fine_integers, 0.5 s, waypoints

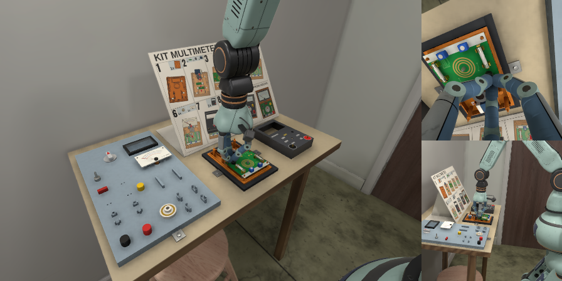R 423 -23 35, -1 0 -100, 68 73 -1, 0, tips 0 -7 147, 7 5 148, -8 4 148. Camera 33 255 399, 73 -40 -55, -49 -87 -1
42289,-2286,3493,-11426,-29208,92,0,0,-692,14728,688,452,14793,-755,435,14780

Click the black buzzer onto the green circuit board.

42224,-2259,1686,-11450,-29256,16,5016,0,2653,12199,-3222,-1879,10727,3077,-1794,10800
